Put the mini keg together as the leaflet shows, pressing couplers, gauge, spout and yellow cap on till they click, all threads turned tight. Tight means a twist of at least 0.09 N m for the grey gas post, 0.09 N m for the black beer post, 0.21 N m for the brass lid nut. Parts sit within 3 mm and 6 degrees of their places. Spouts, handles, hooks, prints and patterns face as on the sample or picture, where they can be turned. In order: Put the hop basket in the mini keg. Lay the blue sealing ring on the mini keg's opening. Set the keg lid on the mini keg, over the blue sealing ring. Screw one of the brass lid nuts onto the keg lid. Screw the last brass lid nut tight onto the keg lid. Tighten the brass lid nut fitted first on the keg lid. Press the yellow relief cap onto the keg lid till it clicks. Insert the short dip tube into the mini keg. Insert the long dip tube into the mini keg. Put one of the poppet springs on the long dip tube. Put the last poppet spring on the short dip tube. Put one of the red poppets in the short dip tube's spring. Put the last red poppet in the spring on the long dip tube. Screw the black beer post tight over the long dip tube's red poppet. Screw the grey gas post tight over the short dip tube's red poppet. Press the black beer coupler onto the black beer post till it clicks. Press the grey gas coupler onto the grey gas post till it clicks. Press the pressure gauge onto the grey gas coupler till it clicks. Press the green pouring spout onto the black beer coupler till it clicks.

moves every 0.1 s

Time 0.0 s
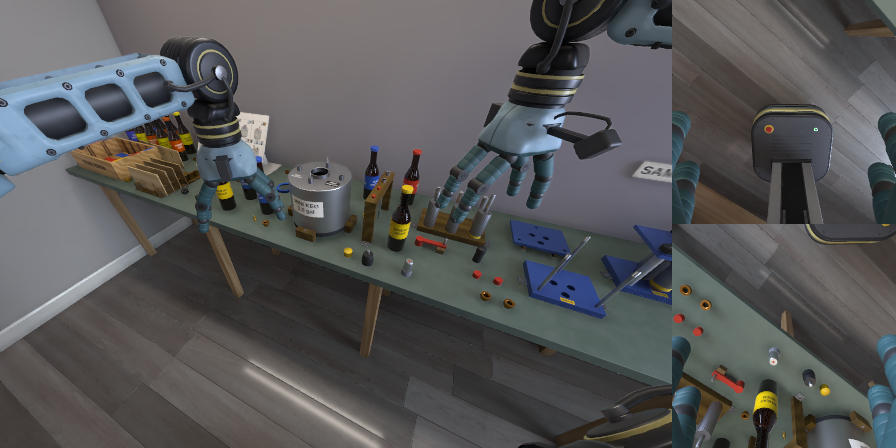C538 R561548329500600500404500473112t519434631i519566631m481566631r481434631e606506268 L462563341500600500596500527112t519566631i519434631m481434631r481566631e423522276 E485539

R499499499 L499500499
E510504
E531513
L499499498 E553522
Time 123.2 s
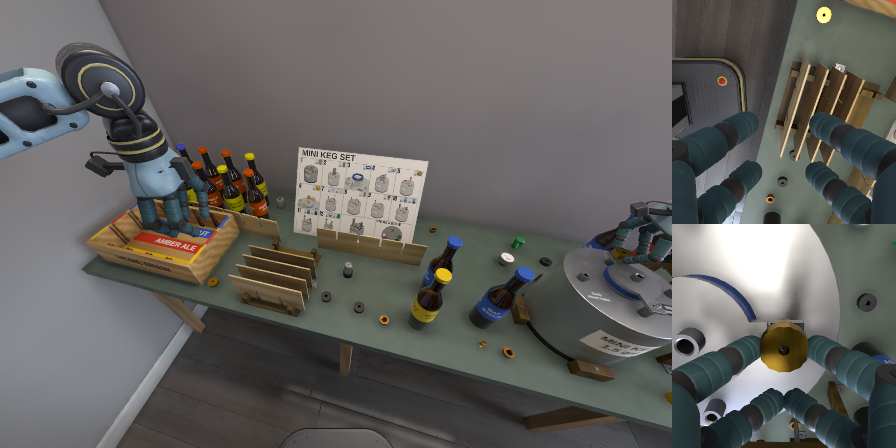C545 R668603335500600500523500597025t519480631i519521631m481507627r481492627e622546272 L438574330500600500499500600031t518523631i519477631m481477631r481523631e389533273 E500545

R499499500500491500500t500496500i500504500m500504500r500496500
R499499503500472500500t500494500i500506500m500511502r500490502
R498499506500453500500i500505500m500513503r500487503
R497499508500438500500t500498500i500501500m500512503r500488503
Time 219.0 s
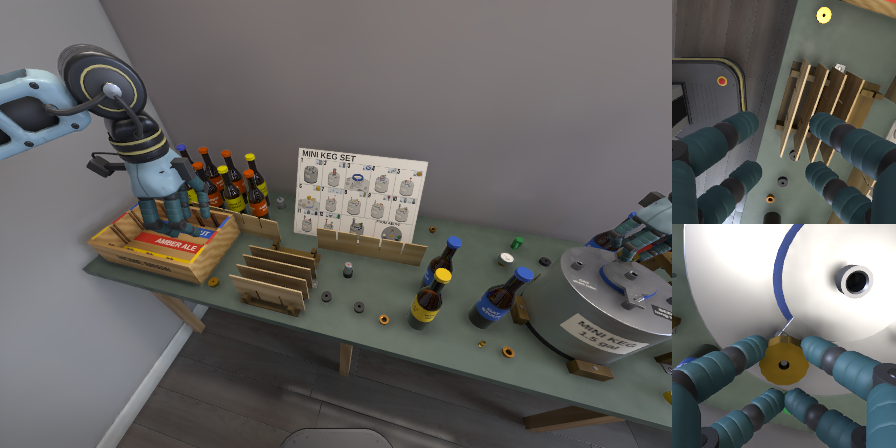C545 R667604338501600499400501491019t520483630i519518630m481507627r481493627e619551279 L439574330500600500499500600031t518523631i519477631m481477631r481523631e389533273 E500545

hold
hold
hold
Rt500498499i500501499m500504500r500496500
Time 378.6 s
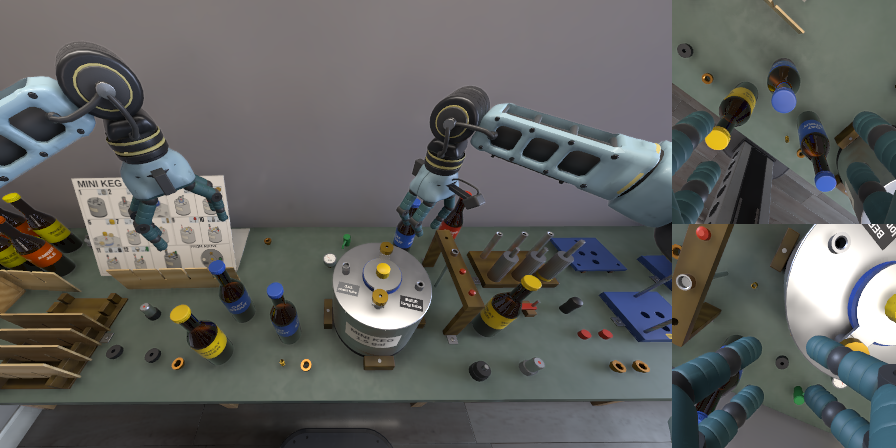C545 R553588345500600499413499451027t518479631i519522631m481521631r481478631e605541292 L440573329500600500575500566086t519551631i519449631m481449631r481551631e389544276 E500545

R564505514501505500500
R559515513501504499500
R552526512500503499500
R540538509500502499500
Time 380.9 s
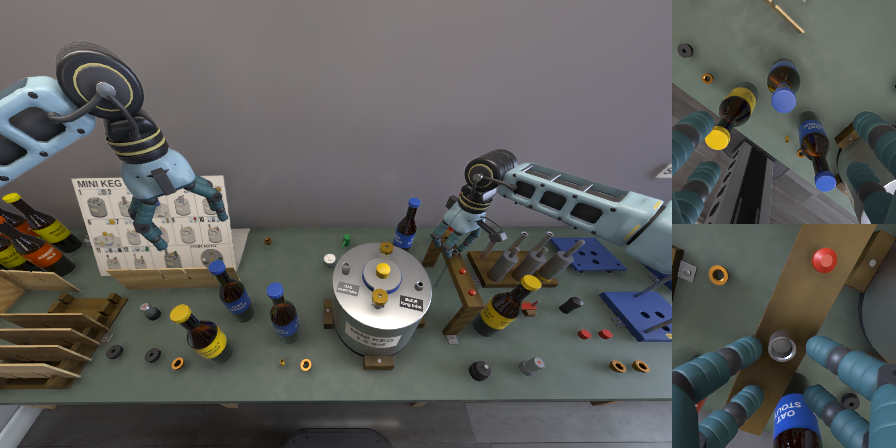C545 R577616351499600500410500457025t518480631i519521631m481521631r481479631e614553284 L440573329500600500575500566086t519551631i519449631m481449631r481551631e389544276 E500545

Rt500505500i500496500m500495500r500506500
Rt500505500i500496500m500495500r500506500
Rt500505500i500496500m500495500r500506500
Rt500505500i500496500m500495500r500506500
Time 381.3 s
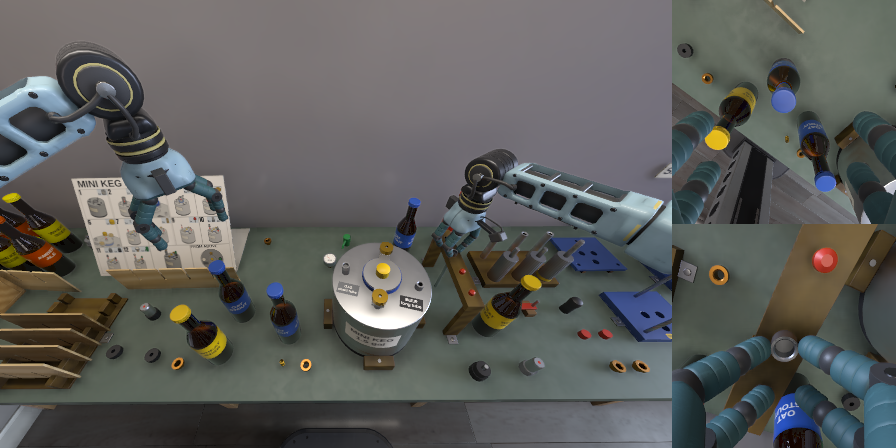C545 R577616351500600500410500457015t518485631i519516631m481514631r481486631e614553284 L440573329500600500575500566086t519551631i519449631m481449631r481551631e389544276 E500545

Rt500499500i500501500m500495500r500506500
Rm500495500r500506500
Rm500495500r500506500
Rm500495500
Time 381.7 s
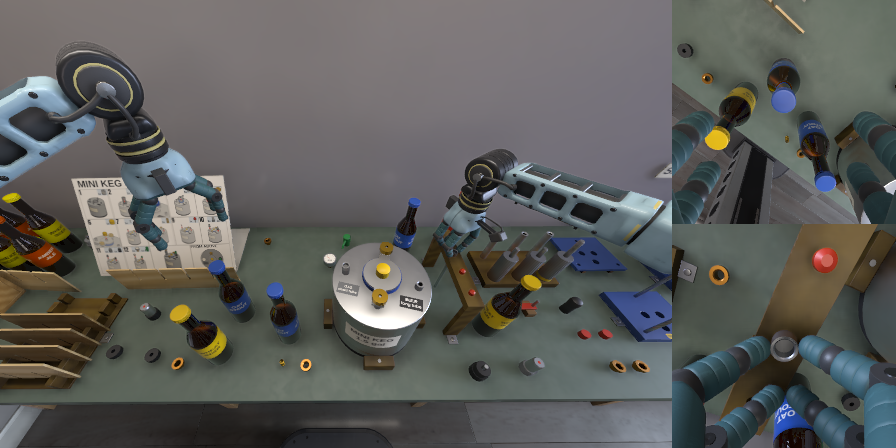C545 R577616351500600500410500457017t518484631i519517631m481509631r481493632e614553284 L440573329500600500575500566086t519551631i519449631m481449631r481551631e389544276 E500545

Rt500503499i500497499m500498499r500503498
Rt500507498i500491498m500492496r500508496
Rt500510496i500486495m500487493r500514492
Rt500510497i500486495m500486493r500514493
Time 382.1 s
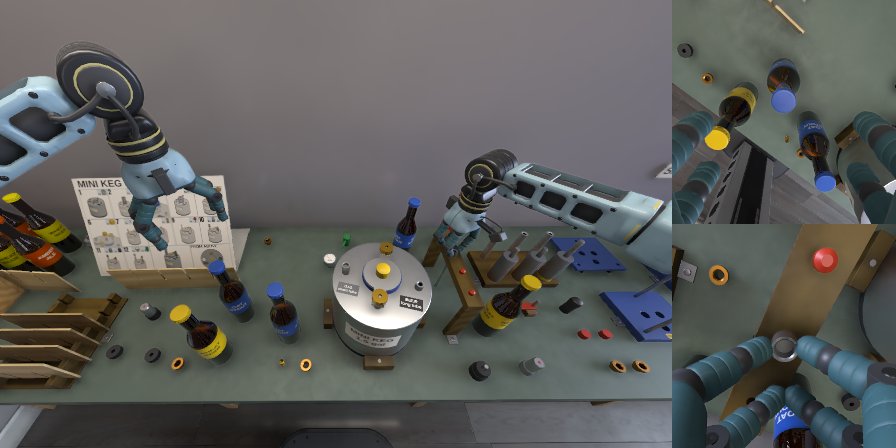C545 R577616351499600500410500457012t518487631i519515631m481507631r481495631e614553284 L440573329500600500575500566086t519551631i519449631m481449631r481551631e389544276 E500545

Rr500514493
Rt500509497
hold
hold
R500487499
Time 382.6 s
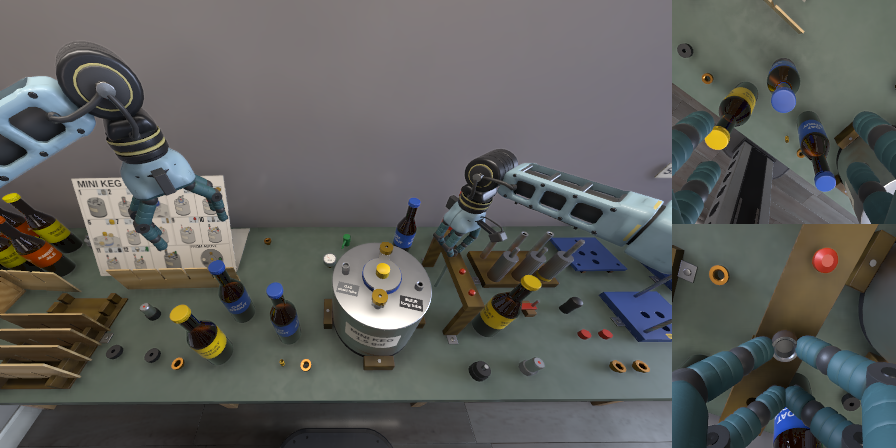C545 R577616351499600500410500457012t518487631i519515631m481507630r481495630e614553284 L440573329500600500575500566086t519551631i519449631m481449631r481551631e389544276 E500545

R500473499
R499455499e499482500
R499442498
R500434499
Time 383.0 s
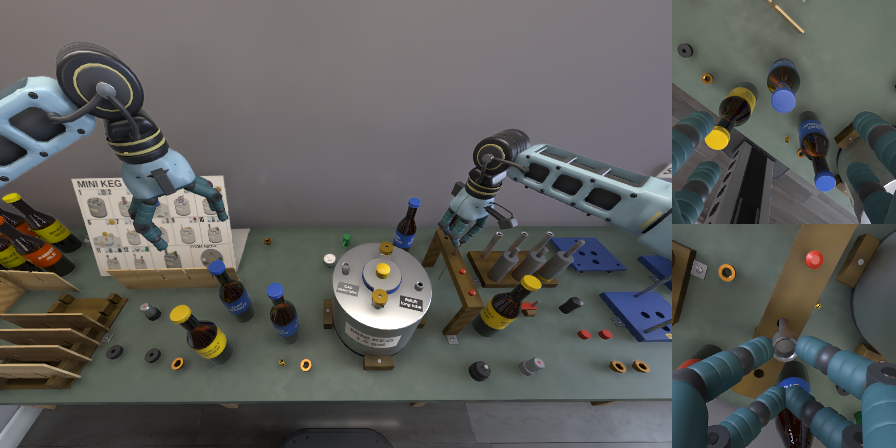C545 R577604351499600500410500457012t518487631i519515631m481507630r481495630e614548284 L440573328500600500575500566086t519551631i519449631m481449631r481551631e389544276 E500545

R500431499
R500431499
R499434498499498500500
R497444495499489500500
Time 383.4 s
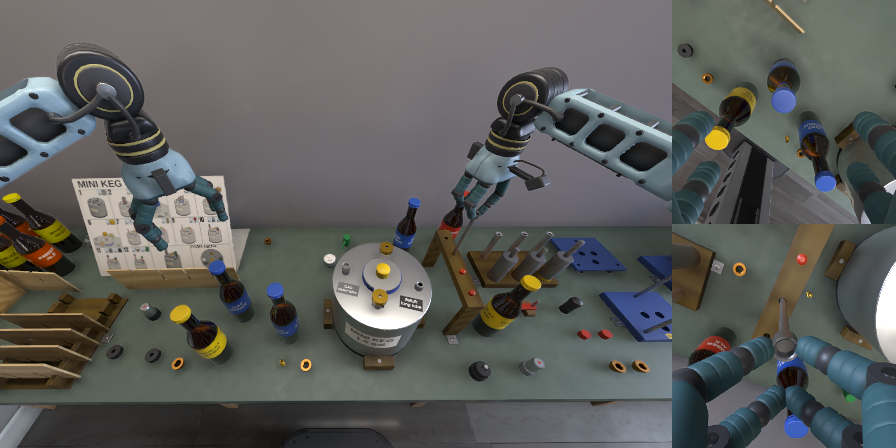C545 R577581351499600500410500457012t518487631i519515631m481507630r481495630e613541284 L440574329500600500575500566086t519551631i519449631m481449631r481551631e389544276 E500545

R494457491500478499500
R491472487500466499500
R489484485500458500500
R488492484500453500500
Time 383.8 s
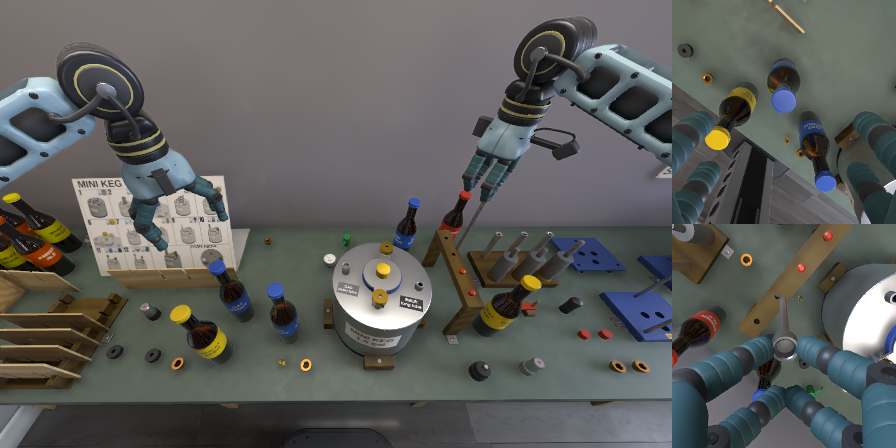C545 R574569348500600500429500429012t518487631i519515631m481507630r481495630e611537285 L440574329500600500575500566086t519551631i519449631m481449631r481551631e389544276 E500545

R487495483500451500500e502498497
R487495483500451500500
R487495483500451500500
R487495483500451500500
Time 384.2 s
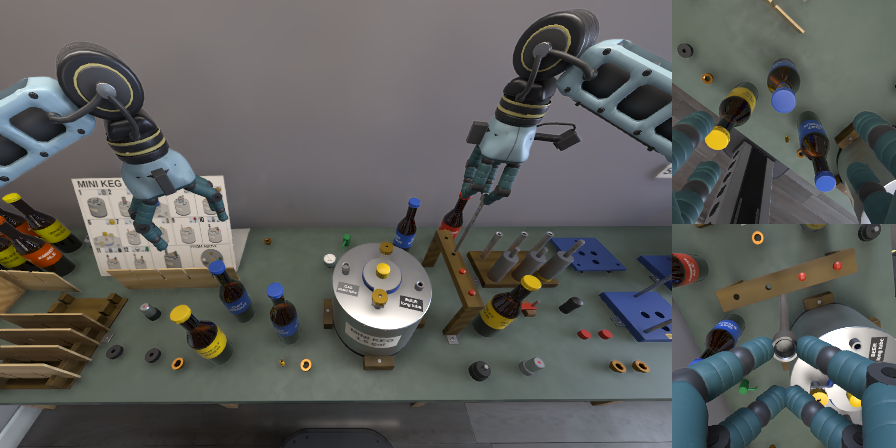C545 R570567343500600500480500402012t518487631i519515631m481507630r481495630e612536283 L440573329500600500575500566086t519551631i519449631m481449631r481551631e389544276 E500545

R487495483500450500500
R488495483500450500500e501497498
R488495483500450500500e501492496
R487495483499451500500e500493497
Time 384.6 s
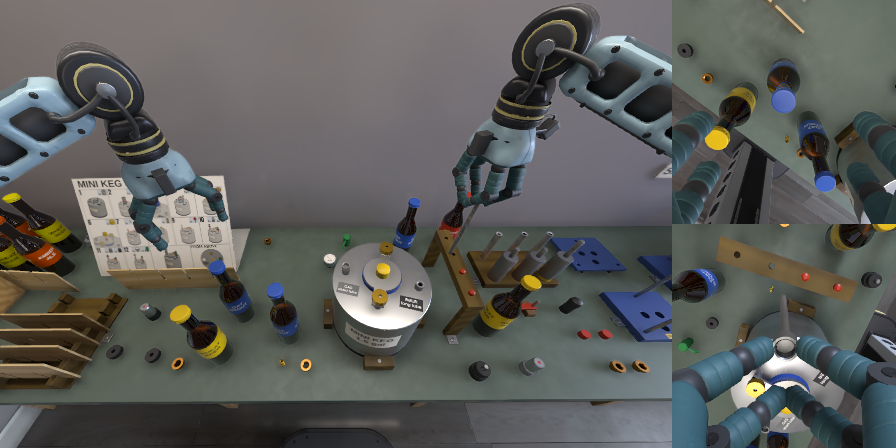C545 R566566337500600501538500407012t518487631i519515631m481507630r481495630e613536282 L440574329500600500575500566086t519551631i519449631m481449631r481551631e389544276 E500545

R487495482499451500500e500496498
R487495482499451501500
R488495483500450501500
R488495483500450500500e499493498
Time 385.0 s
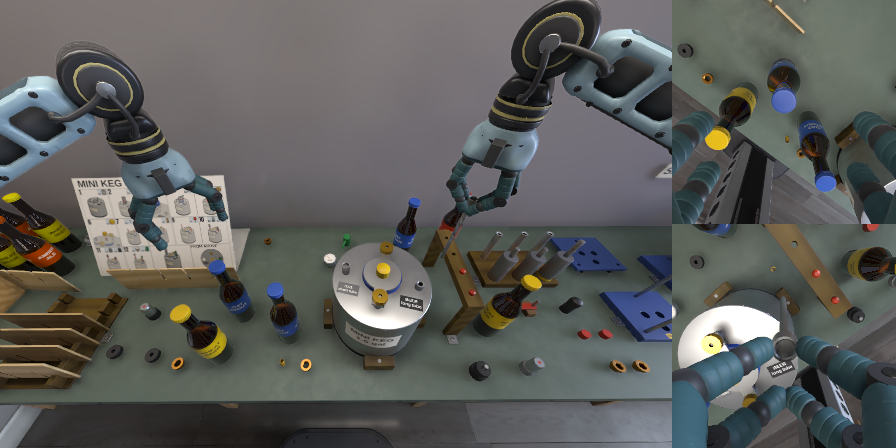C545 R561564332500600500583500444012t518487631i519515631m481507630r481495630e613535282 L440573329500600500575500566086t519551631i519449631m481449631r481551631e389544276 E500545

R487495483500450500500e499493498
R487494483500451500500e499495499
R487495483500451500500e498499502
R488495483500451500500e498497501
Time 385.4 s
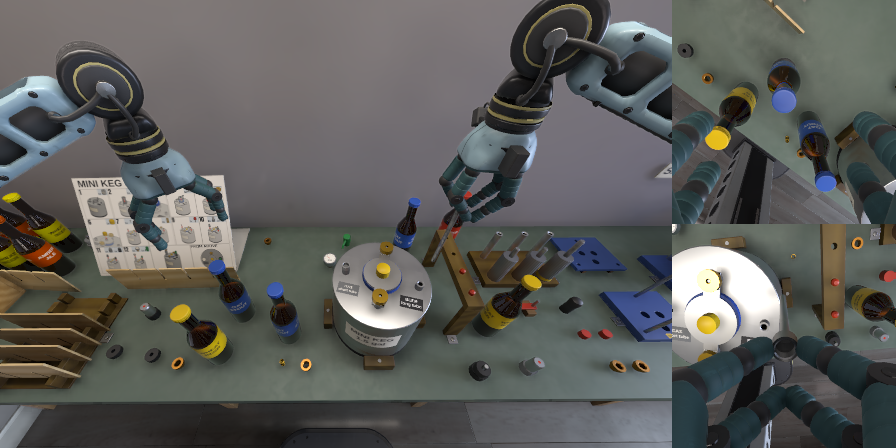C545 R557562326501600500600499499012t518487631i519515631m481507630r481495630e613533281 L440573329500600500575500566086t519551631i519449631m481449631r481551631e389544276 E500545

R488496484499452500500e498493499
R490501485499459501500
R492506488500468501500
R495507492500481501500
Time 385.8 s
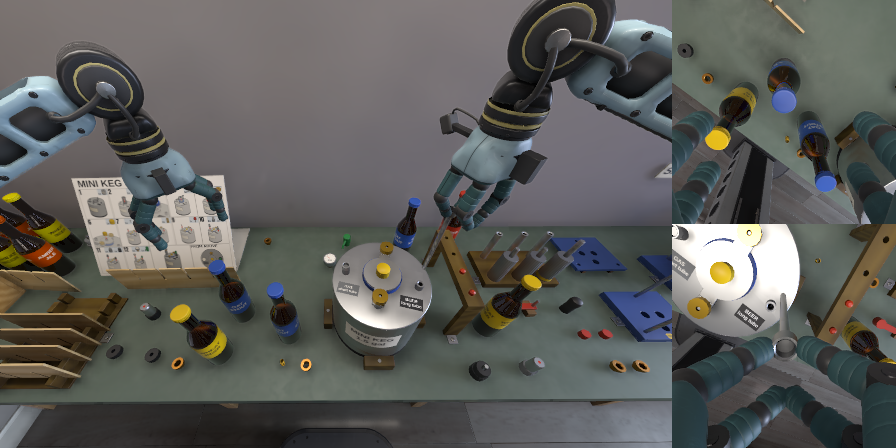C545 R553563322500600500588500547012t518487631i519515631m481507630r481495630e613532281 L440573329500600500575500566086t519551631i519449631m481449631r481551631e390544276 E500545

R498505496500491500500
hold
hold
hold
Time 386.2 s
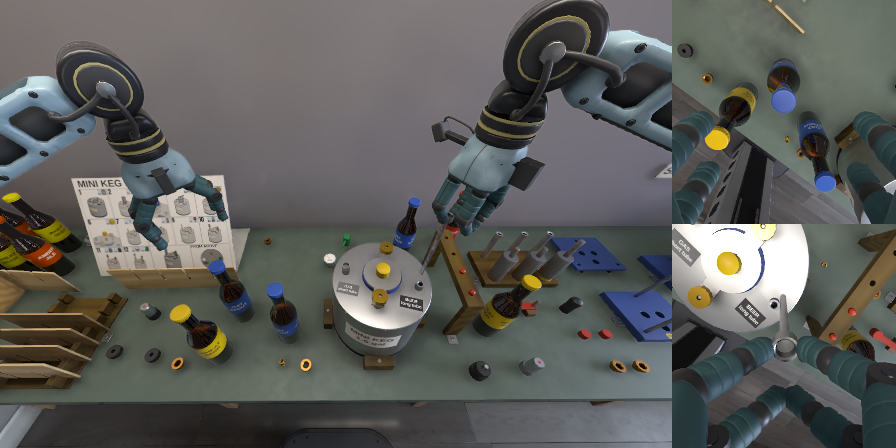C545 R553564321501600500584500554012t518487631i519515631m481507630r481495630e613532281 L440573329500600500575500566086t519551631i519449631m481449631r481551631e389544276 E500545

R499499495
R498500490
R497500487
R497501487
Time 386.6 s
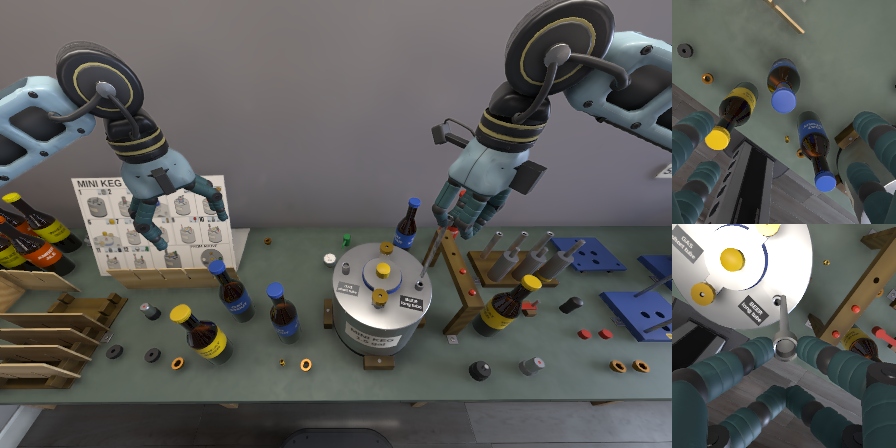C545 R552564318501600500584499554012t518487631i519515631m481507630r481495630e614532280 L440573329500600500575500566086t519551631i519449631m481449631r481551631e389544276 E500545

R499500490
hold
hold
R500500499
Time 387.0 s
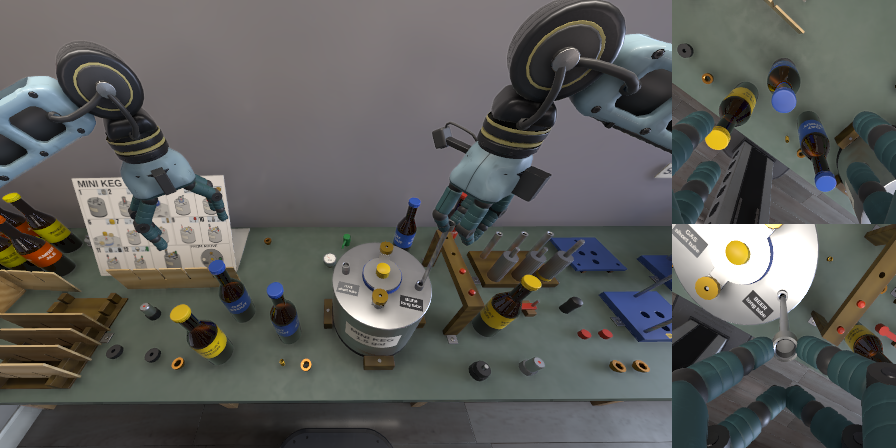C545 R552564316501600500584499554012t518487631i519515631m481507630r481495630e614533280 L440573329500600500575500566086t519551631i519449631m481449631r481551631e389544277 E500545

hold
hold
R500503499
R499505498
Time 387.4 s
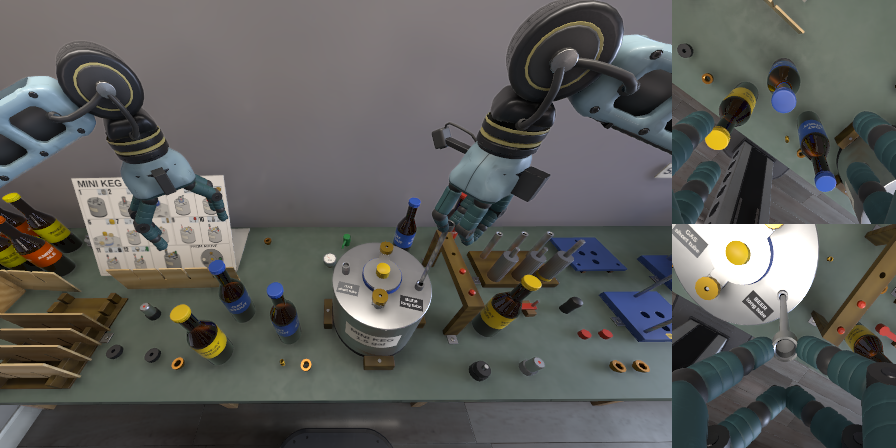C545 R551565316501600500584500554012t518487631i519515631m481507630r481495630e614533280 L440573329500600500575500566086t519551631i519449631m481449631r481551631e389544276 E500545

R499507498
R500507498
R500505499
hold
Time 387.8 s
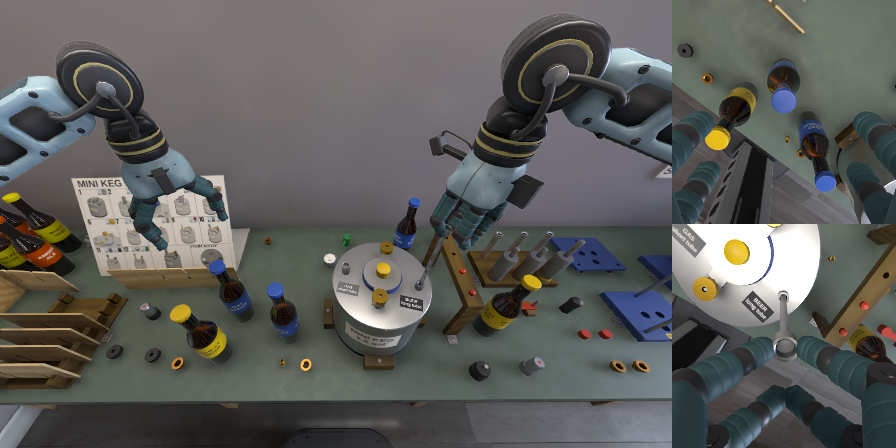C545 R551567316501600500584499554012t518487631i519515631m481507630r481495630e615534280 L440573329500600500575500566086t519551631i519449631m481449631r481551631e389544276 E500545

R500500499
hold
hold
R500509499
R500520499
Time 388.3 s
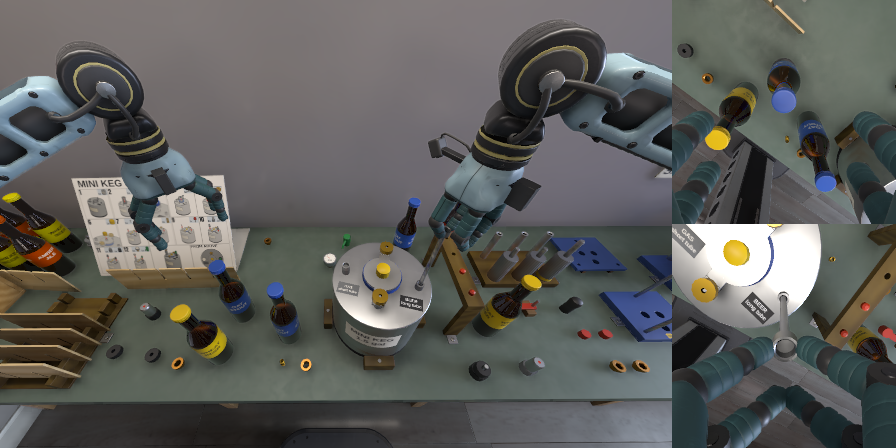C545 R551569316501600500584500554012t518487631i519515631m481507630r481495630e615534280 L440573329500600500575500566086t519551631i519449631m481449631r481551631e389544277 E500545

R500530499
R501536499e505511498
R501539498
R500539498
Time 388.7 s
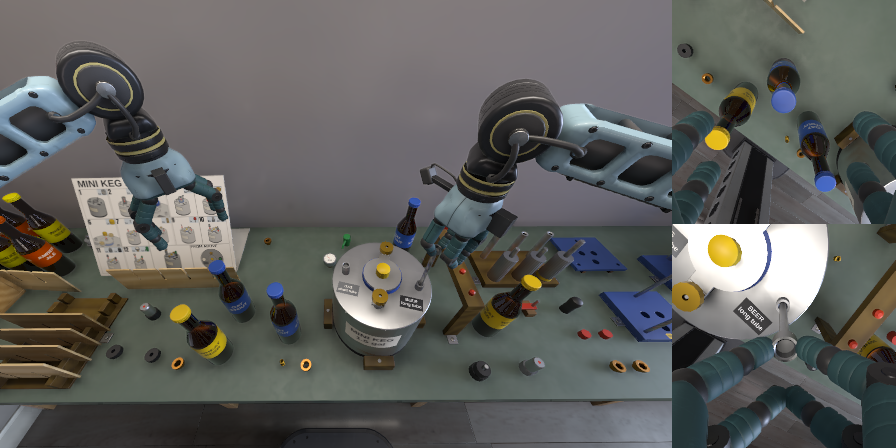C545 R551581316501600500584500554012t518487631i519515631m481507630r481495630e616538279 L440573329500600500575500566086t519551631i519449631m481449631r481551631e389544276 E500545

R500539498
R500539499
R500539499
R501539499
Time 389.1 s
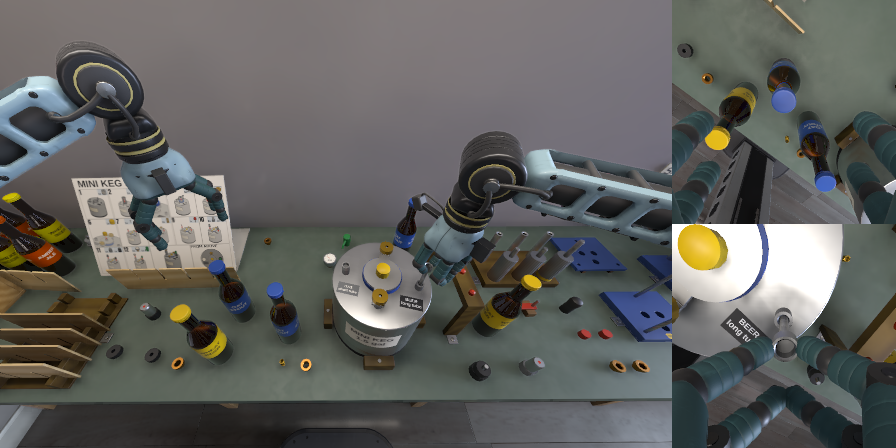C545 R551595316501600500584500554012t518487631i519515631m481507630r481495630e618543279 L440573329500600500575500566086t519551631i519449631m481449631r481551631e389544276 E500545

R501534499
R501528499
R500520499
R500515499
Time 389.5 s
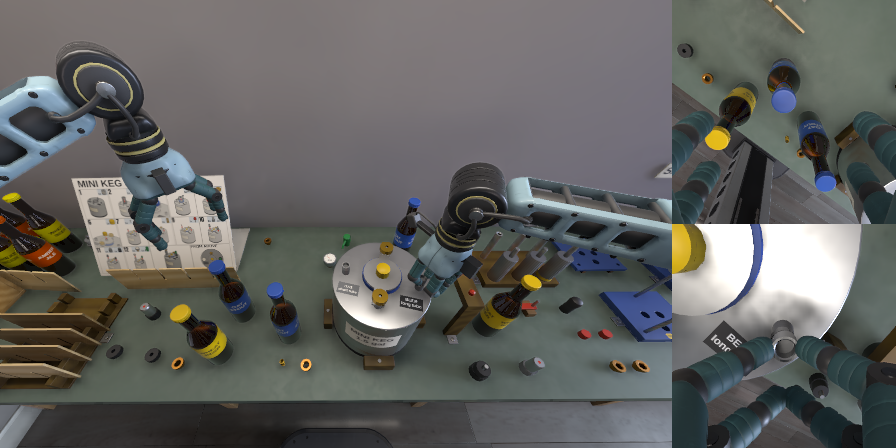C545 R551604316501600500584500554012t518487631i519515631m481507630r481495630e618547280 L440573329500600500575500566086t519551631i519449631m481449631r481551631e389544276 E500545

R500509499
hold
hold
hold
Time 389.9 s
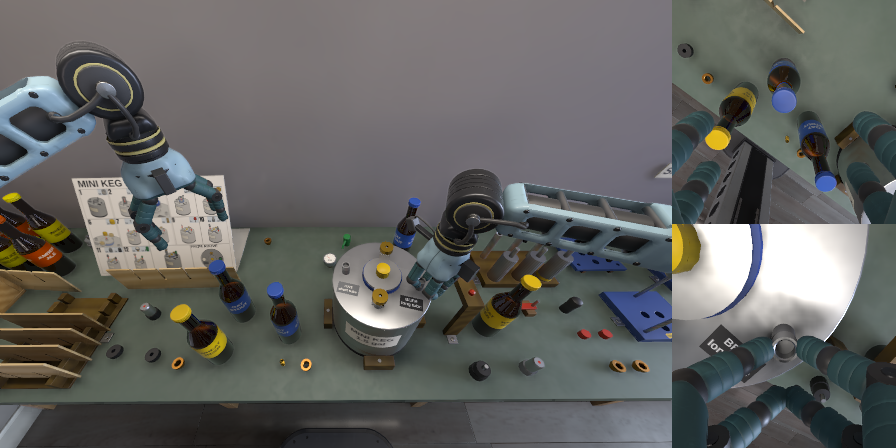C545 R551606316500600500584500554011t518487631i519515631m481507630r481495630e618548280 L440573329500600500575500566086t519551631i519449631m481449631r481551631e389544277 E500545

Rt500504498i500493497m500493497r500507497
Rt500499500i500499500m500499500r500499500
Rt500498500i500502500m500502500r500498500
Rt500496500i500504500m500504500r500496500
